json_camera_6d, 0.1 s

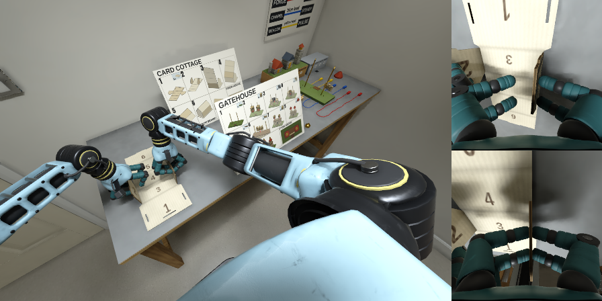R -213 87 658, 3 84 54, 84 -31 44, 0, tips 19 -1 107, 19 12 106, -19 14 106, -19 -1 105. L -317 127 612, 22 49 84, -79 60 -14, 28, tips 19 23 109, 19 -22 109, -19 -22 109, -19 23 110. Base. Camera 609, 0 -62 -78
{"right": {"position": [-0.213, 0.087, 0.658], "rotation": [-0.535, -0.444, 0.718, 0.844, -0.313, 0.435], "gripper": 0.000, "thumb": [0.019, -0.001, 0.107], "index": [0.019, 0.012, 0.106], "middle": [-0.019, 0.014, 0.106], "ring": [-0.019, -0.001, 0.105]}, "left": {"position": [-0.317, 0.127, 0.612], "rotation": [0.574, 0.636, -0.516, -0.790, 0.597, -0.142], "gripper": 0.028, "thumb": [0.019, 0.023, 0.109], "index": [0.019, -0.022, 0.109], "middle": [-0.019, -0.022, 0.109], "ring": [-0.019, 0.023, 0.110]}, "base": [0.000, 0.000, 0.000]}

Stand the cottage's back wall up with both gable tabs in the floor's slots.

{"right": {"position": [-0.212, 0.087, 0.657], "rotation": [-0.535, -0.444, 0.719, 0.844, -0.313, 0.435], "gripper": 0.000, "thumb": [0.019, 0.003, 0.103], "index": [0.019, 0.005, 0.102], "middle": [-0.019, 0.008, 0.102], "ring": [-0.019, 0.004, 0.102]}, "left": {"position": [-0.317, 0.127, 0.612], "rotation": [0.574, 0.636, -0.516, -0.790, 0.597, -0.142], "gripper": 0.028, "thumb": [0.019, 0.022, 0.109], "index": [0.019, -0.023, 0.109], "middle": [-0.019, -0.023, 0.109], "ring": [-0.019, 0.022, 0.109]}, "base": [0.000, 0.000, 0.000]}
